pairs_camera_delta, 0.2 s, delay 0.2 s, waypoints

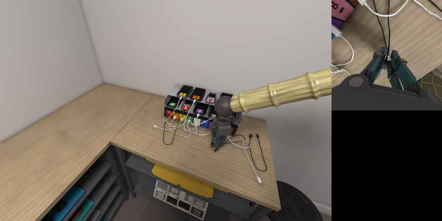R 269 164 740, 9 78 61, 11 61 -79, 15. Base. Head 1 38. Camera 649, 0 -79 -61

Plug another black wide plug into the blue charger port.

position x=-23 y=-7 z=+4 rotation rx=+0.0 ry=+17.8 rz=+13.8 grip=-15 | base forward=+0 left=+0 turn_left=+0.0
